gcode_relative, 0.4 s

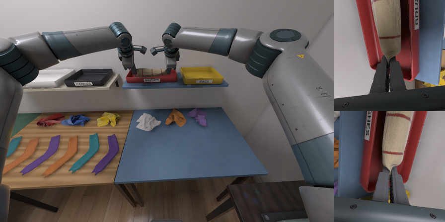R 848 -11 408, 62 5 -78, 78 8 62, 4. L 841 202 409, 61 6 -79, -78 -7 -62, 4. Base. Head 0 39. Camera 143 1 663, 77 0 -63, 0 -100 0

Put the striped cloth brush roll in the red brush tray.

T1 G91 G1 X10.8 Y1.0 Z-9.5 A0.0 B0.0 C0.0 S6.7
T2 G91 G1 X9.2 Y1.0 Z-9.2 A0.0 B0.0 C0.0 S6.1
